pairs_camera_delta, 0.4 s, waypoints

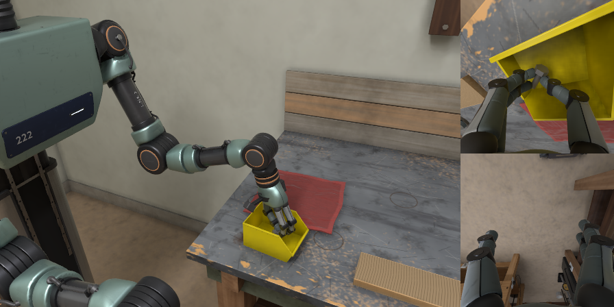R -103 414 593, 4 87 50, 45 -46 76, 126, tips 0 -75 146, 12 74 147, -12 74 147. L 133 200 948, 26 88 40, -51 -23 83, 8, tips 0 13 145, 12 -9 146, -12 -15 146. Camera 1478, -4 -87 -50

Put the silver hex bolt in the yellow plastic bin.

R: position x=-1 y=+0 z=+0 rotation rx=-0.1 ry=+0.0 rz=+0.0 | L: position x=+0 y=+21 z=+11 rotation rx=-0.1 ry=+0.1 rz=-0.3 grip=-8 thumb thumb_x=+0 thumb_y=-4 thumb_z=-2 index index_x=+0 index_y=+4 index_z=-2 middle middle_x=+0 middle_y=+3 middle_z=-1
